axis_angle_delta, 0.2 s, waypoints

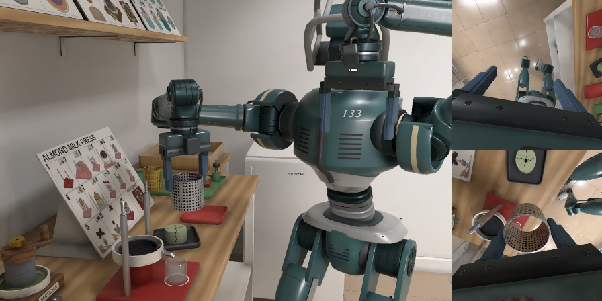R 441 -194 203, -1 0 -100, -95 30 1, 76. L 375 182 362, 0 0 -100, 0 -100 0, 110. Base. Camera 1111 502 491, -74 -64 -21, -65 76 0

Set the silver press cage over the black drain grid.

right position: 4.7 2.2 0.0; rotation: 0.71 -0.69 0.16 0.7; gripper: 7.1
left position: 0.0 0.0 0.1; rotation: -0.84 0.02 -0.54 0.1
base: 0.0 0.0 0.0
